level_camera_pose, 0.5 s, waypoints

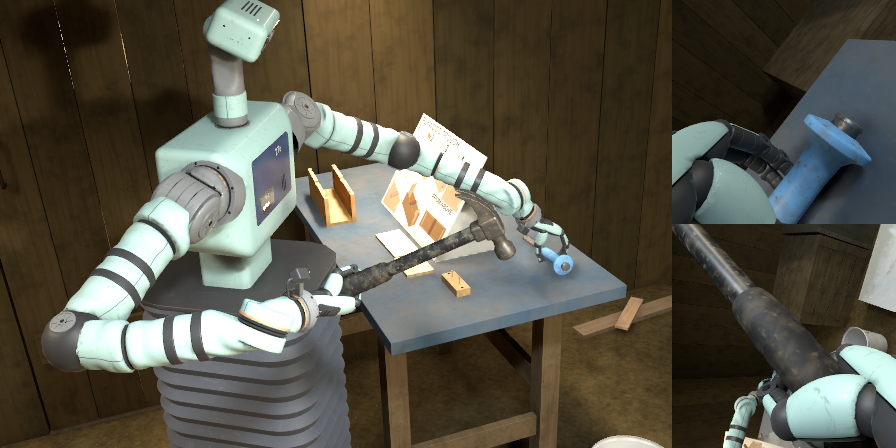R -27 593 1105, 26 -32 91, 76 65 1, 0, tips 33 56 80, 18 29 62, -2 29 60. L 464 948 1745, 3 100 1, -99 3 -16, 38, tips 13 -14 104, 20 -64 105, 5 -65 105. Base. Camera 973, -3 42 91, 100 8 0
R493648526526468591576565501000t500500500i500500500m500500500 L616737686503600501401503484038t500500500i500500500m500500500 B500500500

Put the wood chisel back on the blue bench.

R493648526525469592578562500000t497507496i500498491m499502491 L615737685555583509418556487038
